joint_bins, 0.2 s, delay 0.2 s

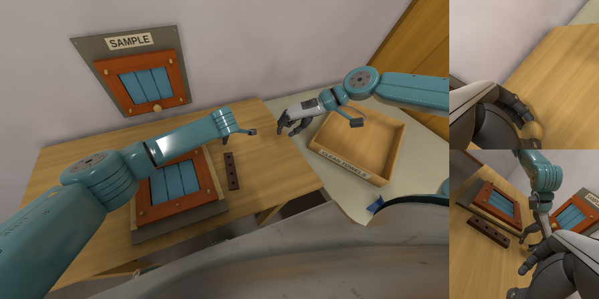R joints 66 87 -78 109 124 -47 -64, 390 -338 987, 5 13 -99, 41 90 14, 13, tips 15 27 125, 15 67 126, 6 43 74. L joints 67 -13 -85 64 26 -74 72, 498 -151 905, 0 -1 -100, -98 17 0, 23, tips 15 -28 124, 24 -66 125, 6 -66 125. Torso joints 358. Base. Camera 119 -24 1403, 54 -19 -82, -33 -94 0

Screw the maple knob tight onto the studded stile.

128 128 128 128 128 128 128 35 128 128 128 128 128 128 128 128 128 129 136 129 155 125 96 157 21 129 126 128 128 129 128 128 129 128 128 128 128 128
